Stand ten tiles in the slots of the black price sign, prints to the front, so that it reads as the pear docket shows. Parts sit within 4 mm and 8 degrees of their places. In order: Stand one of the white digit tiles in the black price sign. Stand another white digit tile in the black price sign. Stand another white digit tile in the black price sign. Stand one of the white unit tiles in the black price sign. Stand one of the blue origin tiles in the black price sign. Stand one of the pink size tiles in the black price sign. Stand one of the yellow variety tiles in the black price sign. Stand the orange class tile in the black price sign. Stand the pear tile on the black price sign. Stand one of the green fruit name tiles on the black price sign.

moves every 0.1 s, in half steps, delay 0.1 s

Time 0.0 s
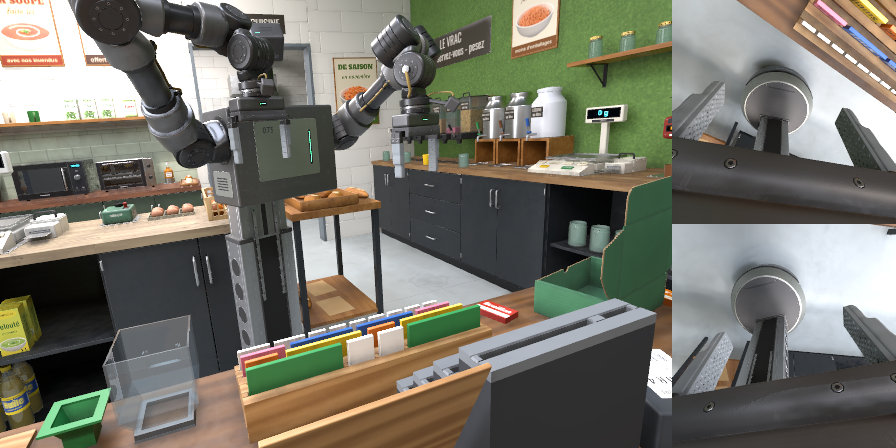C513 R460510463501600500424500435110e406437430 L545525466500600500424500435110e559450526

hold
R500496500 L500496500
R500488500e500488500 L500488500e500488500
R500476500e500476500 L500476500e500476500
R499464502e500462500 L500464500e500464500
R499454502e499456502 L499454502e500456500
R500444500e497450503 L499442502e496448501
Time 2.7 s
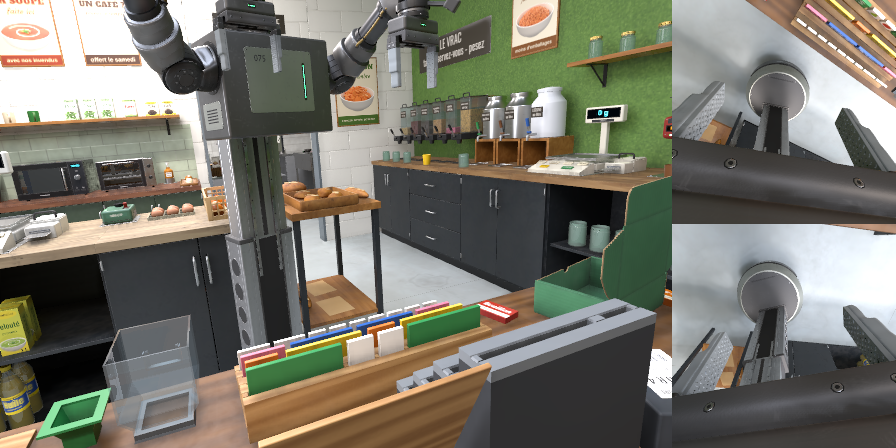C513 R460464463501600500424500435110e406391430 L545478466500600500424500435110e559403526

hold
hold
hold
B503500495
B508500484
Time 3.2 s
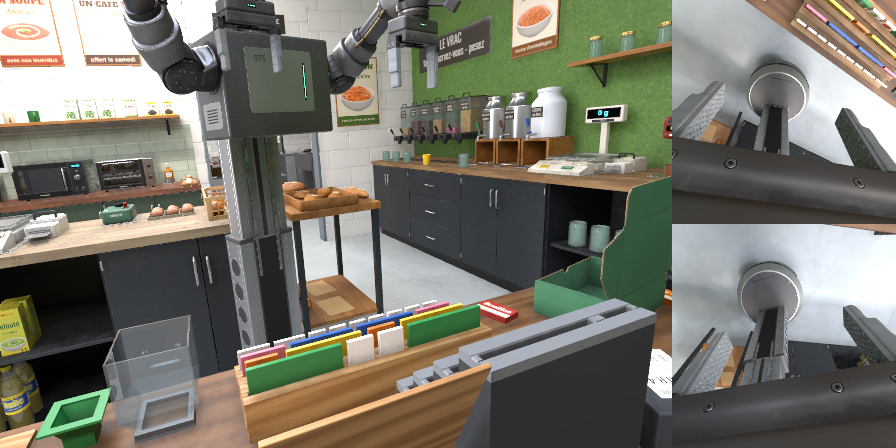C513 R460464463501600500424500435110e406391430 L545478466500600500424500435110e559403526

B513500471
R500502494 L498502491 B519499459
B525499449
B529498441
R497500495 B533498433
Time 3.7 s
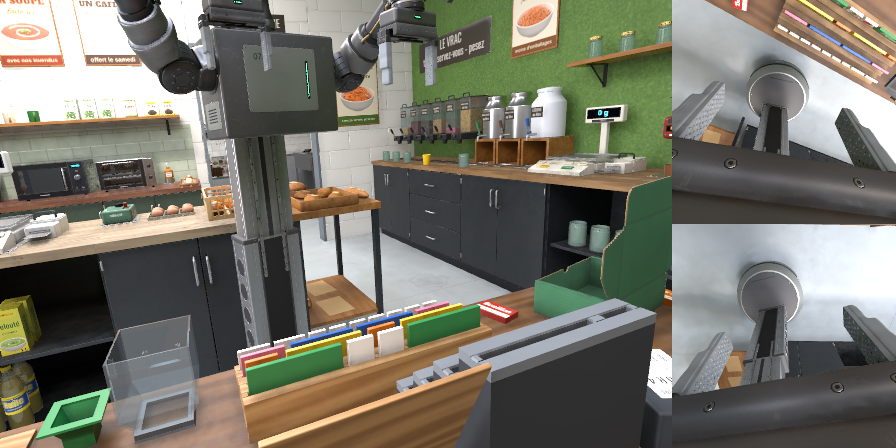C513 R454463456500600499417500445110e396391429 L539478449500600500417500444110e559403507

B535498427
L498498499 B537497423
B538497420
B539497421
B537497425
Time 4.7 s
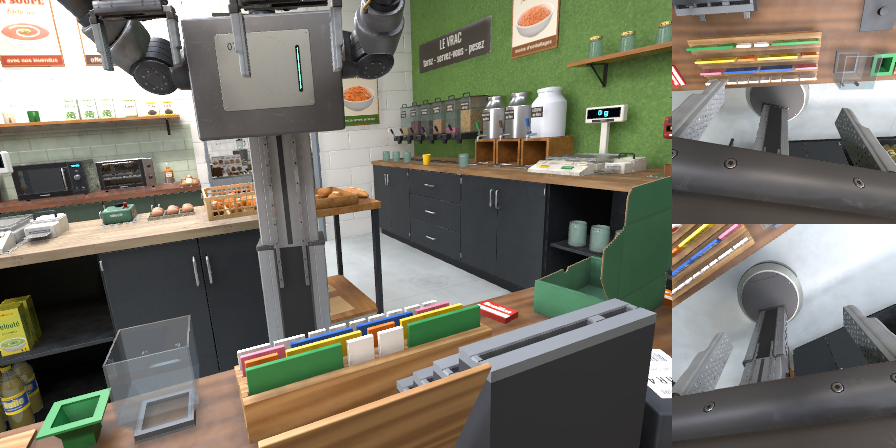C513 R416464431500600500400500494110e352391439 L485478383500600500400500494110e533403423

L505498505 B512499474
B506499485
R505498504 L505498504
hold
hold
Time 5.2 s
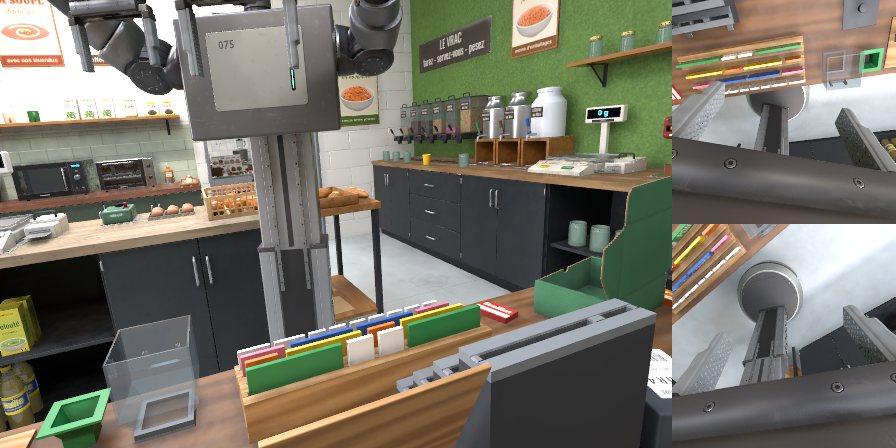C513 R409464430500600500400501502110e346391442 L475478376500600500400500502110e525403412

hold
hold
L498502499500502500460 B500500500
L504510507500506500460e510496503
L512524516500514500460e517492505
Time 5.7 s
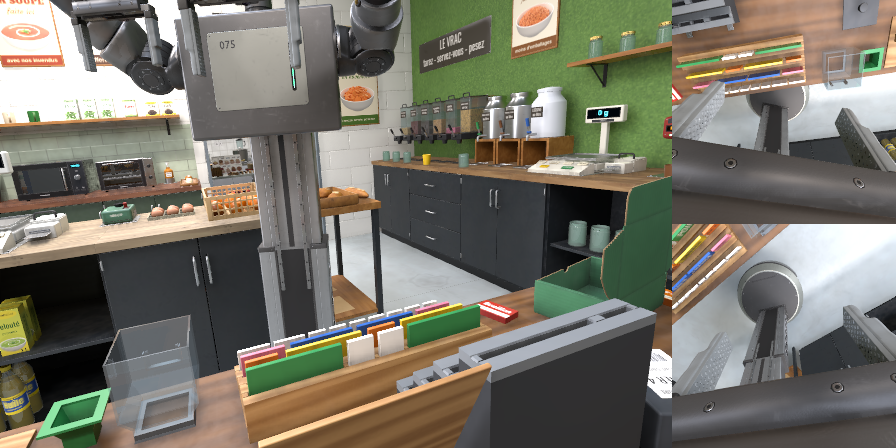C513 R409464430500600499400500502110e347391442 L475478376500600500400500503110e525403412

L522544531500522500460e532496503
L530562542500530500460e547512495
L535576552500534500460e553528488
L537584552500534500472e554536486
L537586554502534501500
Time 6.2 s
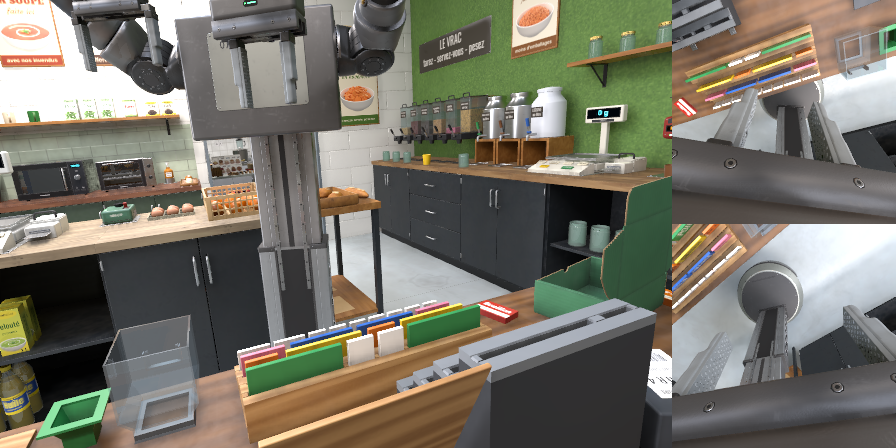C513 R409463431500600499400500502110e347391442 L480490384500600500403500523044e534405411

L538586556502534501500
L538586558500534500500
L539588559500534500500
L538586556500534500500e529552485
L538586556500534500500e525552486
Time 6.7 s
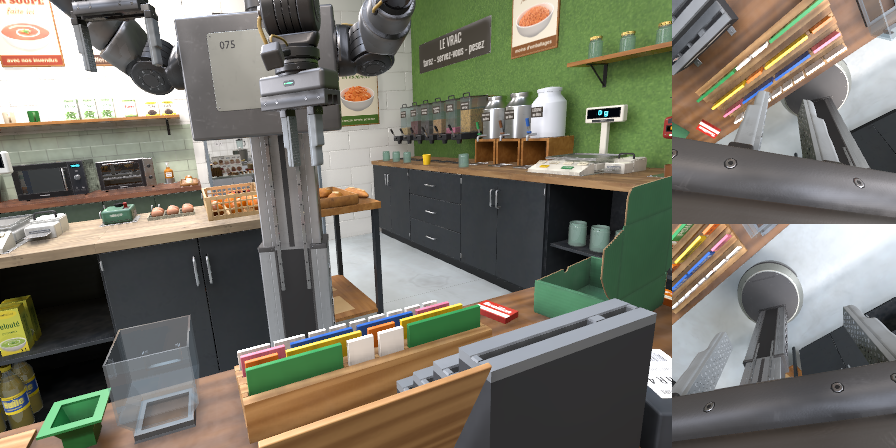C513 R409463430500600499400500502110e347391442 L490512398500600500413500550030e544417407

L536586556500534500500e523556486
L538588556502534501500e518564486
L538588556502534501500
L538586556500532500500
L538588556500534500500
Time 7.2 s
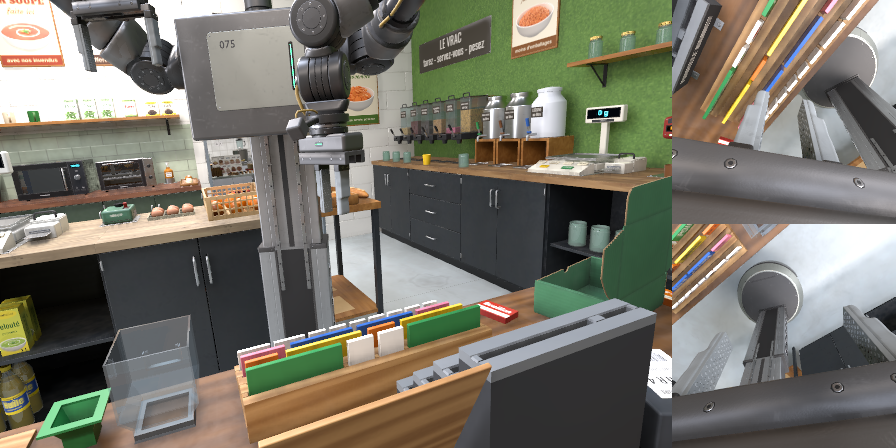C513 R409463430500600499400500502110e347391442 L499534412500600500432500573030e550432404

L538588556500534500500
L538588556500534500500
L537586554500532500500e531602509
L533588551500528500500e533606516
L531590546500520500500e537610525
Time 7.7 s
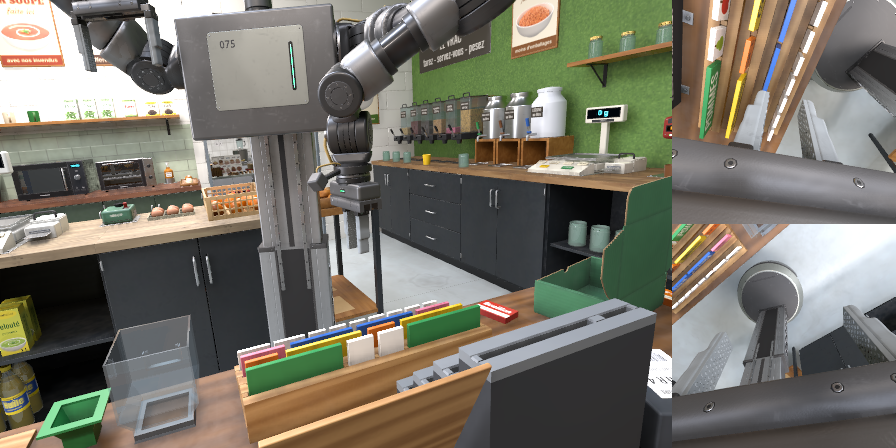C513 R409464430500600499400500502110e347391442 L508556426500600500456500590030e555454403

L525590536e531600530
L521592529e529596535
L514586518498500499500e530590540
L509580513e528584541
L504566507
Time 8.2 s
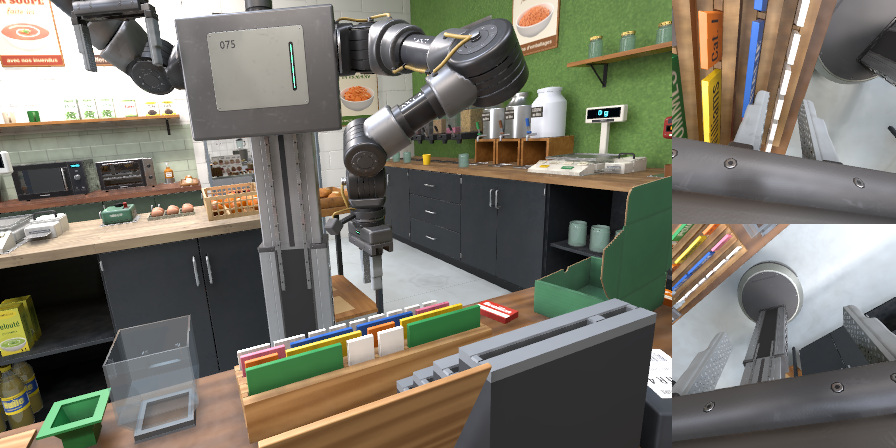C513 R409463430500600499400500502110e347391442 L514579435500600500464500593030e563479411

L501546502
L500524500
hold
hold
hold
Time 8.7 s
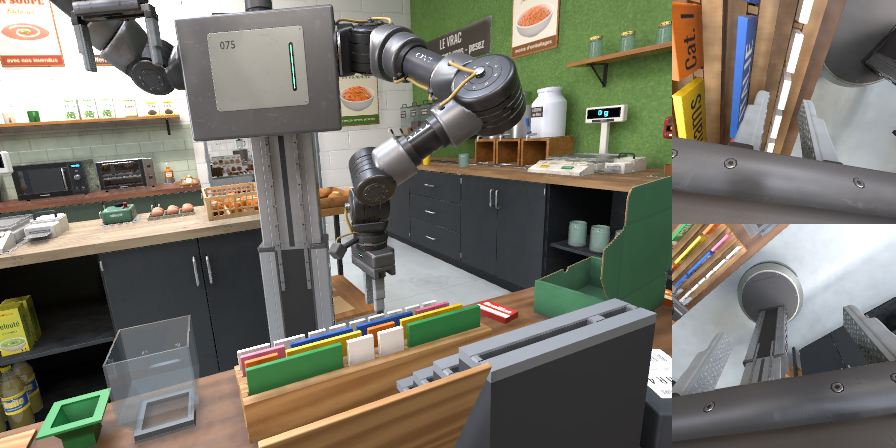C513 R409463430500600499400500502110e347391442 L515589436500600500464500593030e565489416

hold
L500512500500500500493
L502526501
L502536501502500501500
L502540501
L500538500
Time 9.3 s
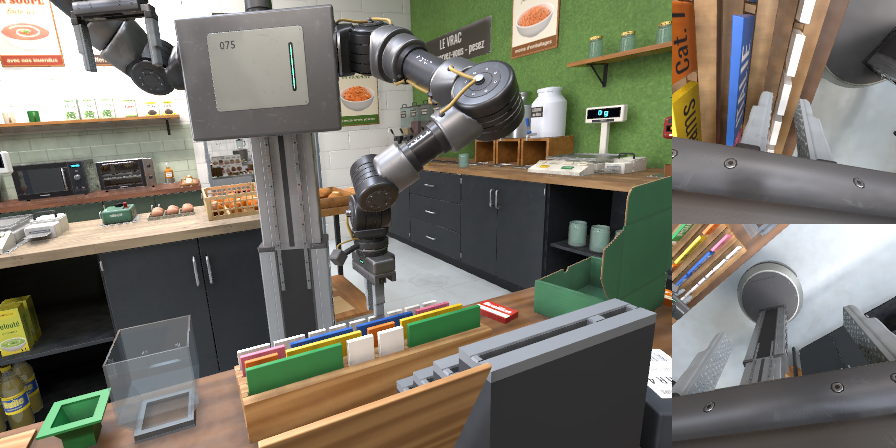C513 R409463430500600499400500502110e347391442 L515593436500600500464500593023e565491417

L500532500
L500518500
L500508500
hold
L500500500499500502477
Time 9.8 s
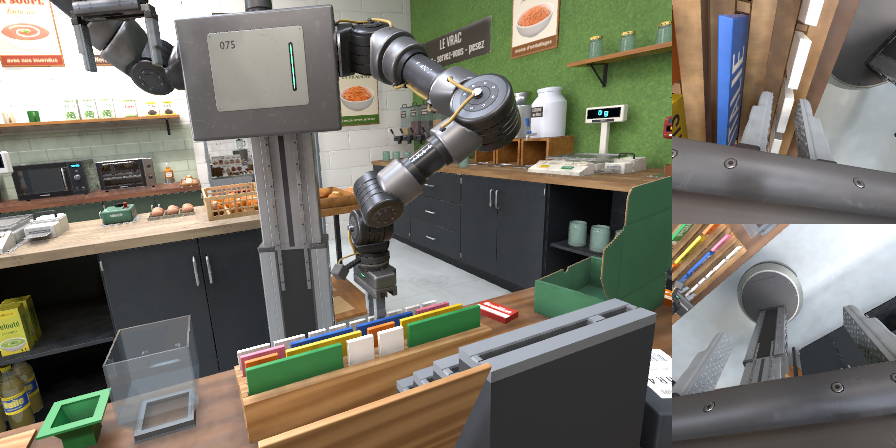C513 R409463430500600499400500502110e347391442 L515600436500600501464499593023e565496419

hold
hold
hold
L499496502
L499484502
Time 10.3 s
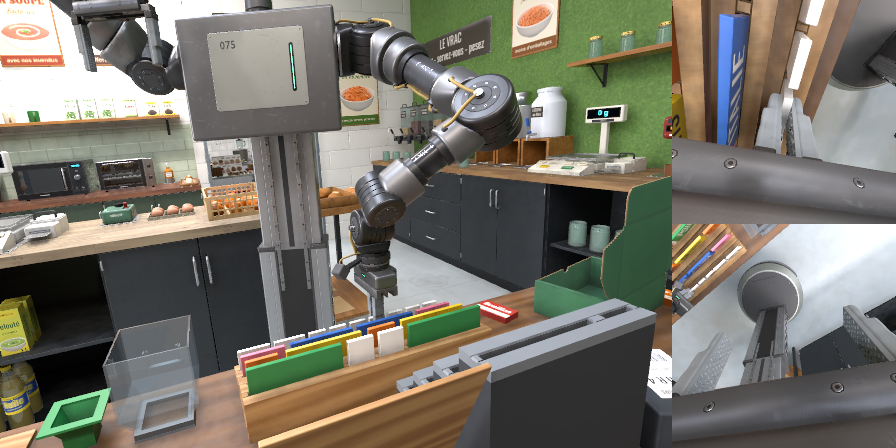C513 R409463430500600499400500502110e347391442 L515600436499600500464499593007e566495420

L500464500e497476487
L501436498e498456477
L504412495
L517400484
L534404468
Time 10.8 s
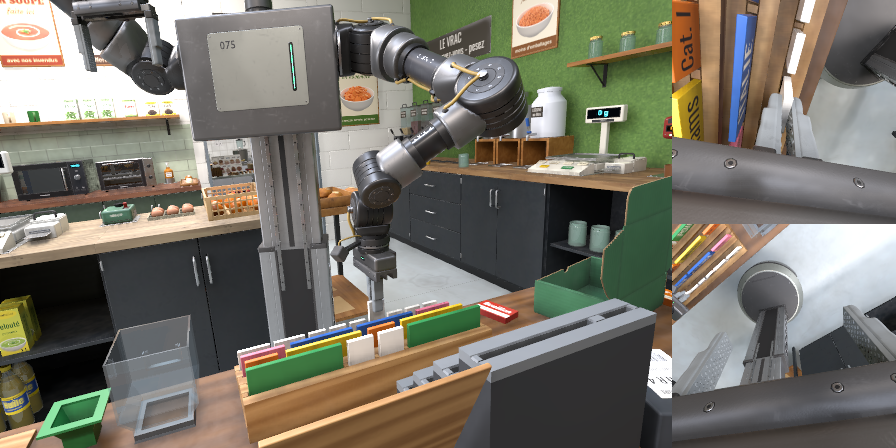C513 R409464430500600499400500502110e347391442 L515588435499600500464500593007e567488416

L556426449501500498500
L573454433
L584478424e575446538
L587492419e566456539
L588498417
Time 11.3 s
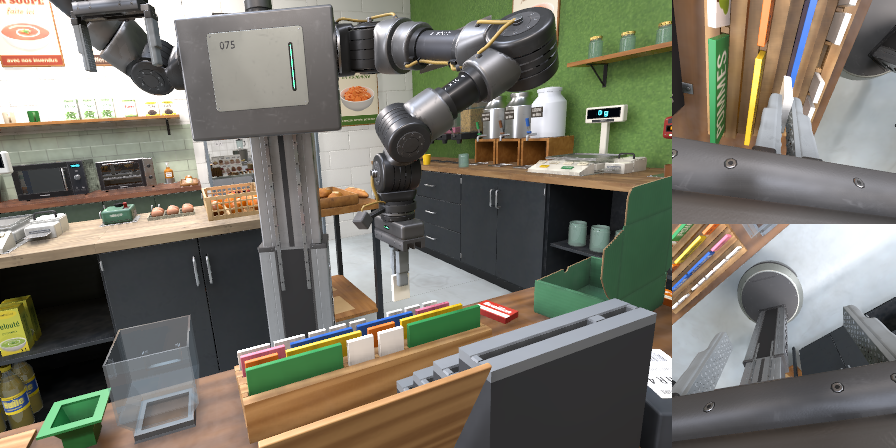C513 R409463430500600499400500502110e347391442 L529572422500600500464499593007e581470419

L585498418
L585496418
L587498421
L587498421
L584500422e504486501
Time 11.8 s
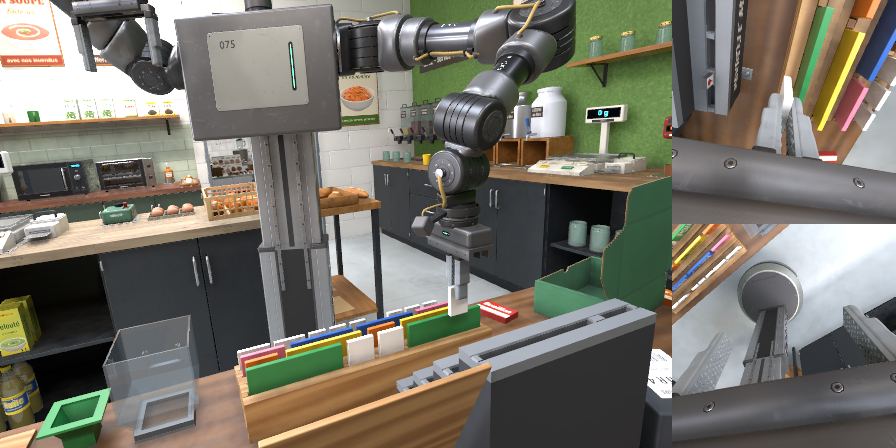C513 R409463430500600499400500502110e347391442 L551572402500600501464499593007e592464427

L574512429
L559524444
L537534465
L517536484
L505524497
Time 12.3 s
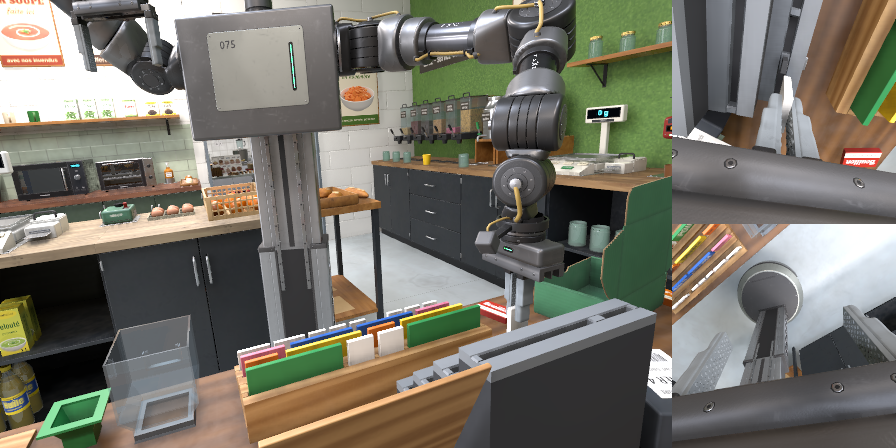C513 R409463430500600499400500502110e347391442 L568576387499600501464499593007e591465426

L501510502
L500500500
hold
hold
hold
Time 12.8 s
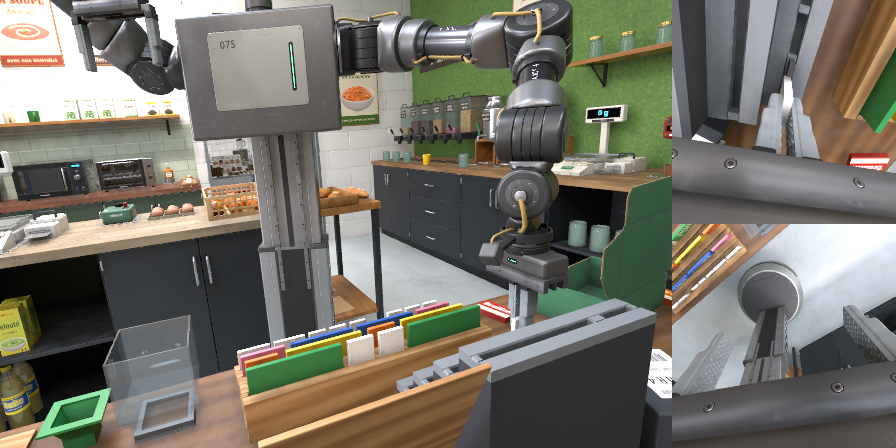C513 R409463431500600499400500502110e347391442 L568579386500600500464500593007e590467426

hold
L499504502
L501506502
L501510502
L499512502
L499512502
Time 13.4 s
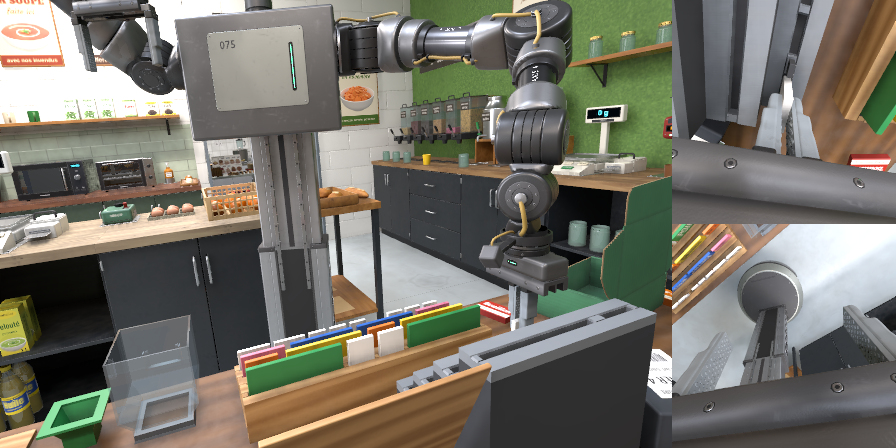C513 R409463430500600499400500502110e347391442 L568580386500600500464500593007e590468426

L500512500
L500512500
L500512500
hold
hold
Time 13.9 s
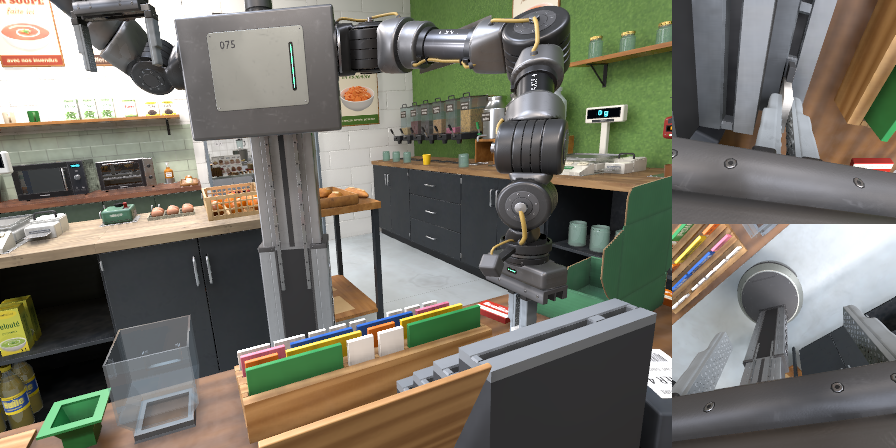C513 R409463430500600499400500502110e347391442 L568583387500600500464500593007e589470425

L498500499
hold
hold
L500500500500498500510
hold
hold
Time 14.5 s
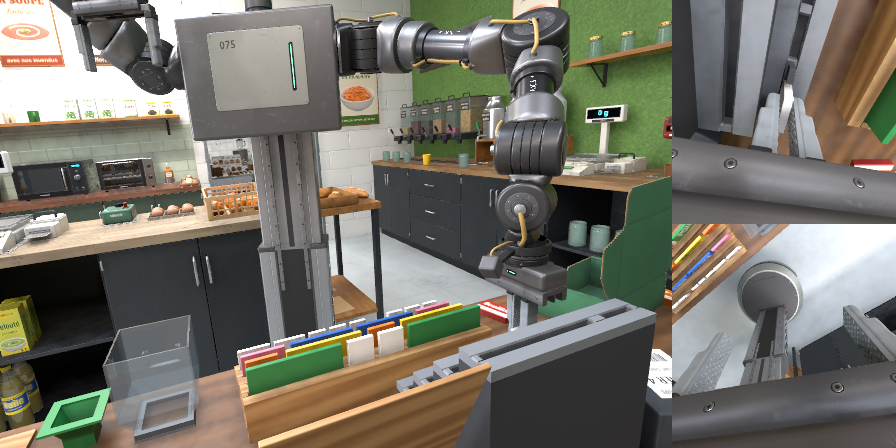C513 R409463430500600499400500502110e347391442 L568584387500600500464500593016e588470425

hold
L500492500
L500476500
L493458502
L483448508
L462458518500500500513e506470500
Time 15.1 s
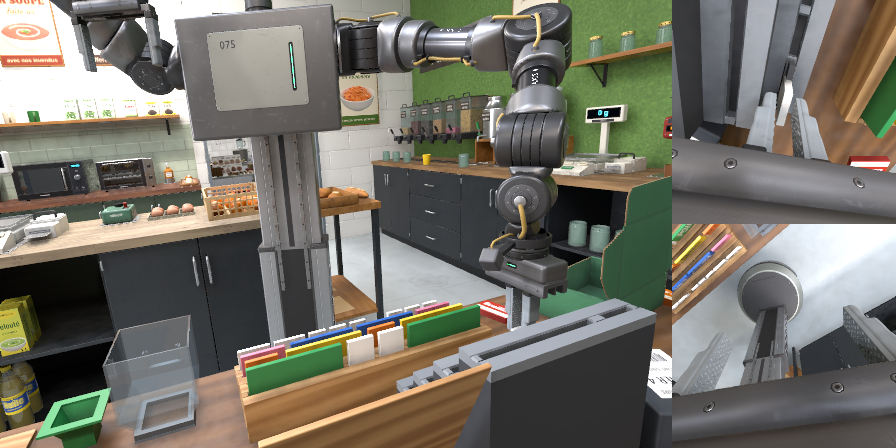C513 R409464430500600499400500502110e347391442 L568580387500600500464500593017e590468426

L435482531
L411502541
L398510544500502500500
L394514545
L391516548e446522462
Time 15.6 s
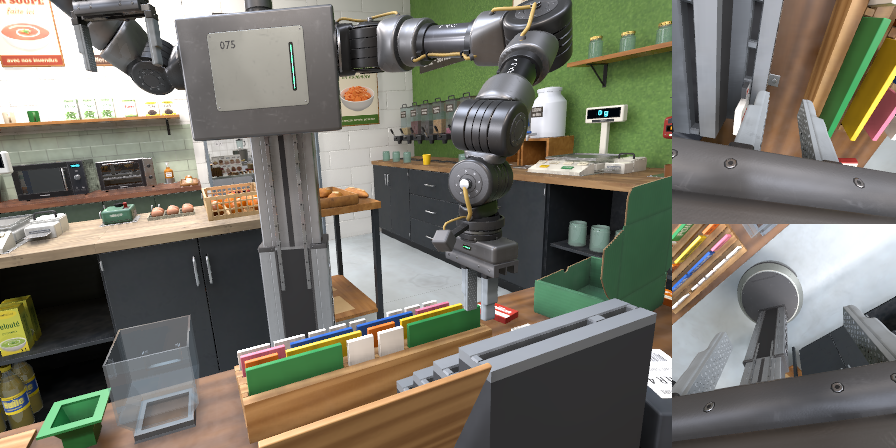C513 R409463430500600499400500502110e347391442 L551575394500600500464500593030e588466424

L393514547e439524460
L393514549
L391514548
L391514548
L393516549
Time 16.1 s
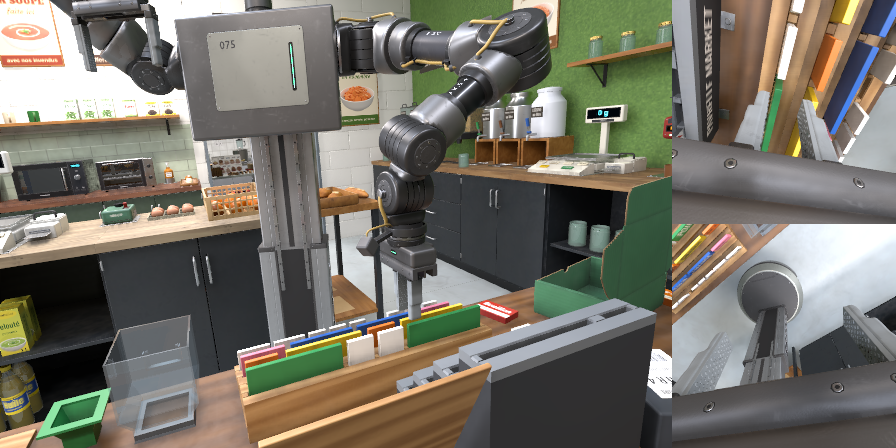C513 R409464430500600499400500502110e347391442 L524579406500600500464500593030e573473414

L390516550e403534466
L391514548
L393514549
L400520545
L414532538
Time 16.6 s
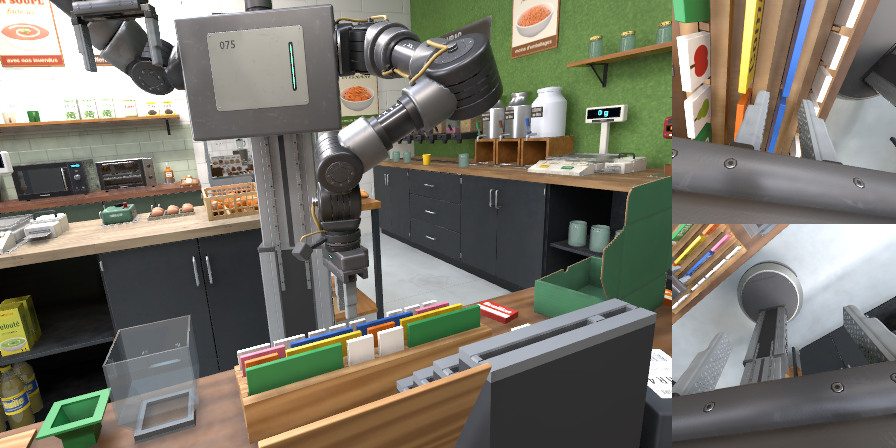C513 R409463430500600499400500502110e347391442 L497583418500600500464500593030e549483407

L440540527
L468544516e460532509
L490532506
L498516501
hold
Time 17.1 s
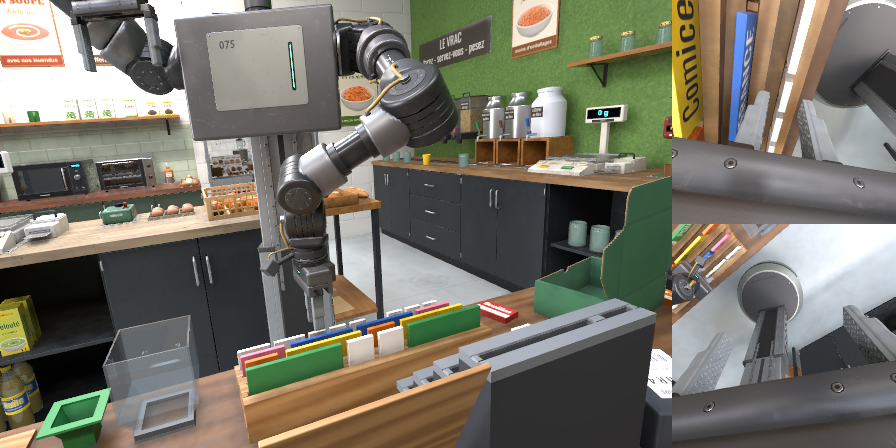C513 R409463430500600499400500502110e347391442 L484592424500600500464500593030e535491408

L500500500
hold
L500500500500500500493
L500508500
L502516501
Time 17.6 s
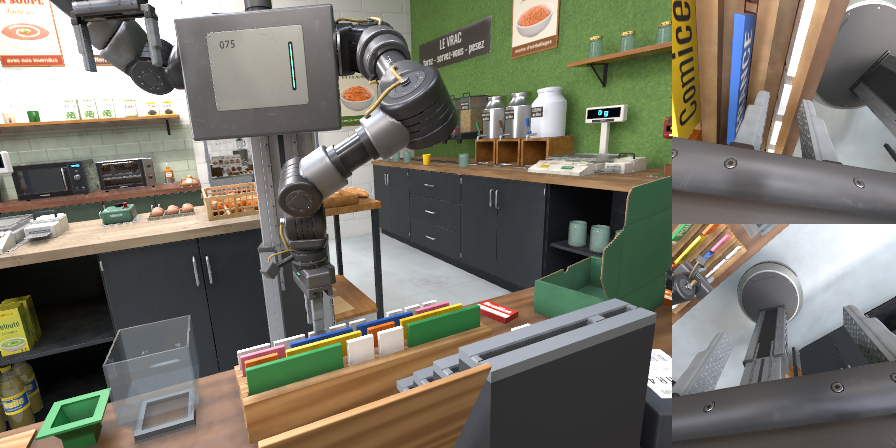C513 R409464430500600499400500502110e347391442 L484592424500600500464500593024e535492408

L502526501
L500530500
L499530502
L499522502
L500512500
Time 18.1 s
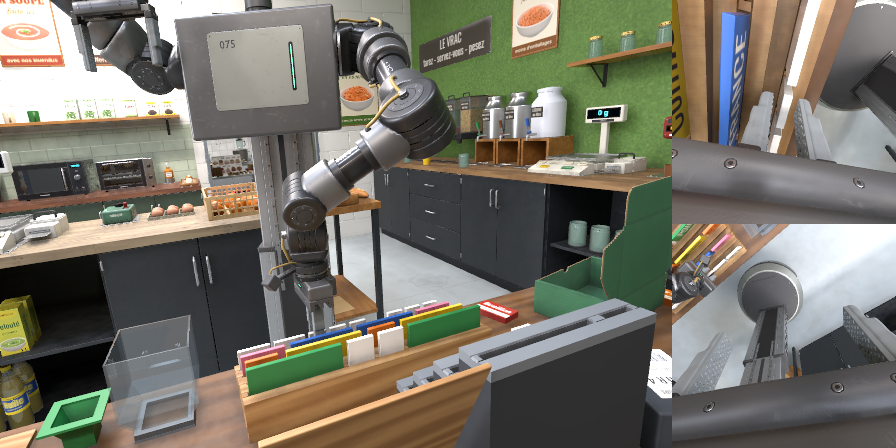C513 R409463430500600499400500502110e347391442 L484599424500600500464500593023e534496410

hold
hold
L500500500500500500477
hold
hold
hold
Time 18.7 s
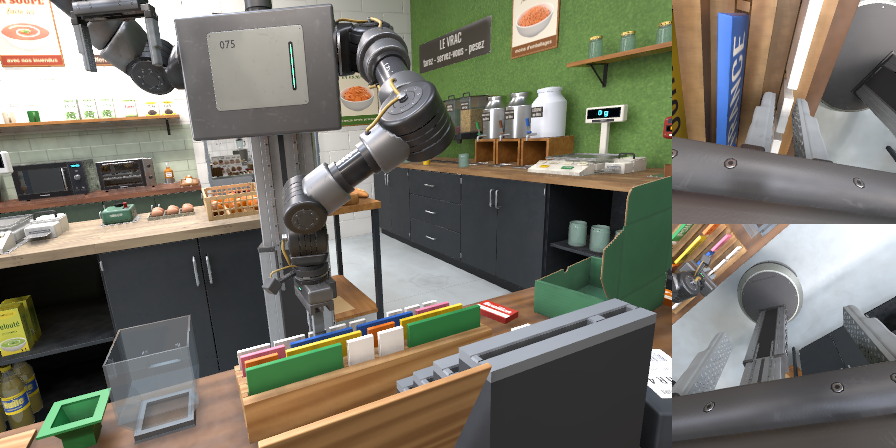C513 R409463430500600499400500502110e347391442 L484600424500600500464500593011e534497411

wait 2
L500498500
L500484500
L500466500
L502436499
L505414497e510440472
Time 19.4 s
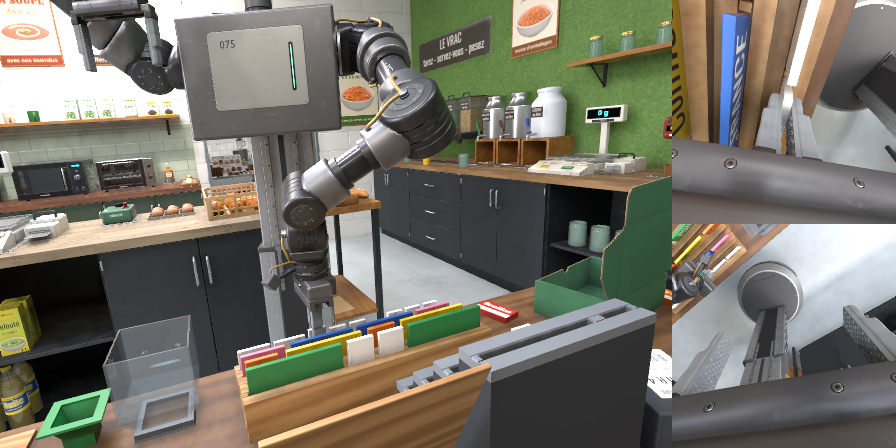C513 R409463430500600499400500502110e347391442 L484597424500600500464500593007e535495410

L518400488e523424469
L538404477e540424476
L565424462e572428487
L584452451
L597478442
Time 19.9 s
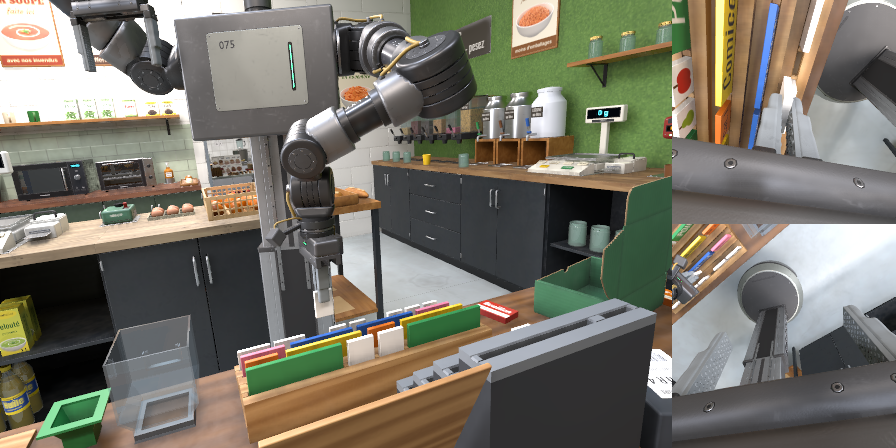C513 R409464430500600499400500502110e347391442 L490575420500600500464500593007e543479404

L600492439
L600498439
L598500440
L598500440e574476531
L598498440e565470529
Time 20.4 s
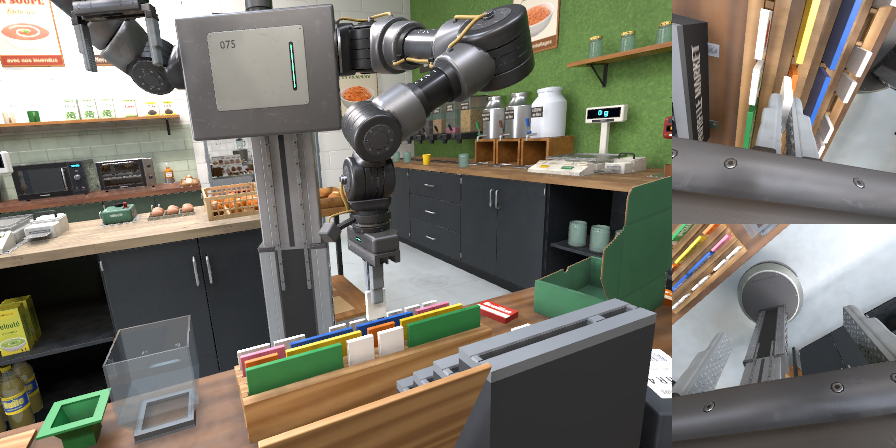C513 R409463430500600499400500502110e347391442 L515572405500600500464500593007e567471410

L602496440
L602498440
L600498439
L597500442
L585512449
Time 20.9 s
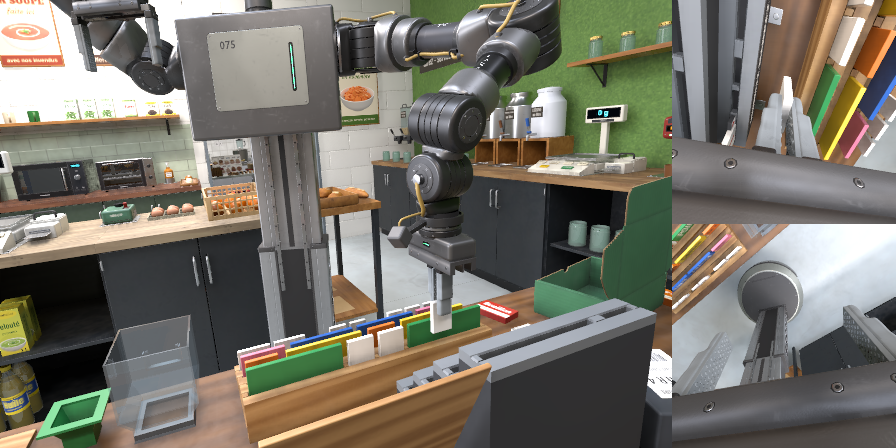C513 R409463430500600499400500502110e347391442 L540572390500600500464500593007e581466418

L568526459
L540536476
L518534488
L505522497
hold
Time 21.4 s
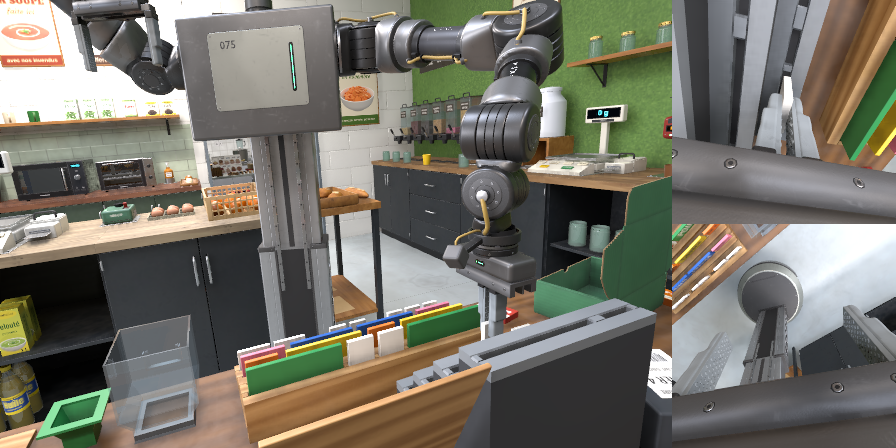C513 R409463430500600499400500502110e347391442 L555578381500600500464500593007e582469419

hold
hold
hold
L498502499
L498506499
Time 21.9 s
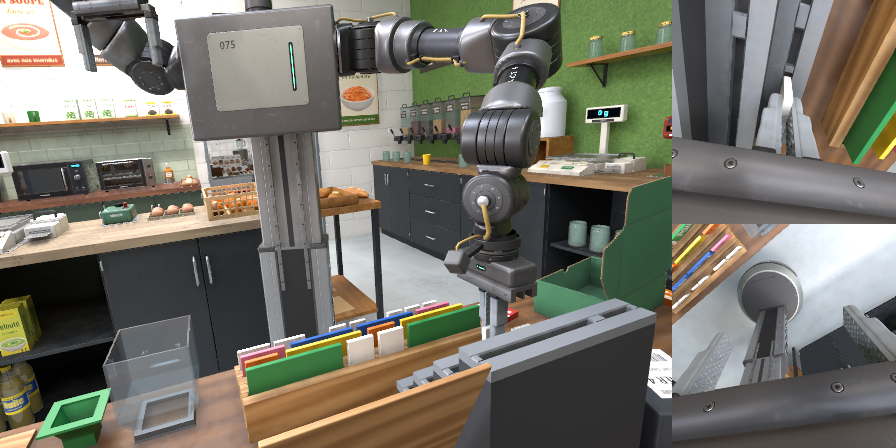C513 R409463430500600499400500502110e347391442 L555579381500600500464500593007e582470419

L498508501499500502500e497500497
L498510501
L500510500
L500512500
L500512500
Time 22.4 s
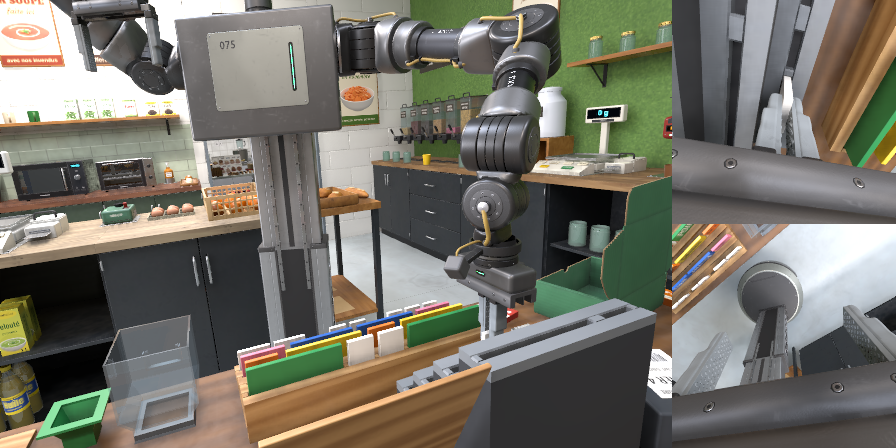C513 R409463430500600499400500502110e347391442 L555581381499600500464500593007e581470419

L498514501
L498510499
hold
hold
L500500500
